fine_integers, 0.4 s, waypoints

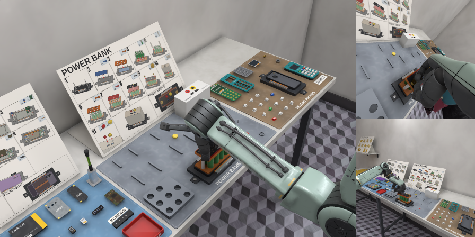R 514 -20 908, 1 0 -100, 56 -83 0, 0, tips 16 43 129, 25 67 130, 8 54 75, -13 51 67. Base. Camera -53 497 1665, 62 -46 -64, -62 -79 -3
51358,-1995,90807,30004,9278,199,0,1602,4296,12873,2470,6719,12961,820,5434,7536,-1345,5132,6748,0,0,0

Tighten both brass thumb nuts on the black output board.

51442,-1724,90706,30267,8538,1,0,2570,6344,11580,2787,5154,12022,819,5356,7598,-1341,5093,6768,2,0,5
